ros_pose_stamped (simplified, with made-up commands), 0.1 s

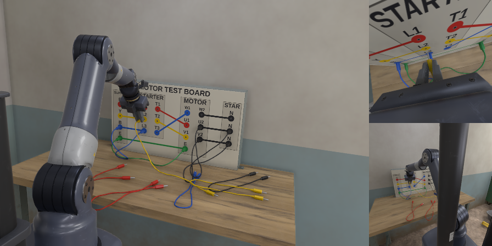R 690 128 183, 54 0 -84, 0 -100 0, 12. Base. Camera -459 -458 503, 92 30 -25, 32 -94 5
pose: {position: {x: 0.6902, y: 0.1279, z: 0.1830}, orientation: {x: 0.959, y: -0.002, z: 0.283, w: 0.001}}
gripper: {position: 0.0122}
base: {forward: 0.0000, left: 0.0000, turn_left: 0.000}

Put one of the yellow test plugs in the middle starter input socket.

pose: {position: {x: 0.7009, y: 0.1295, z: 0.1792}, orientation: {x: 0.959, y: -0.002, z: 0.283, w: 0.000}}
gripper: {position: 0.0002}
base: {forward: 0.0001, left: 0.0000, turn_left: 0.000}
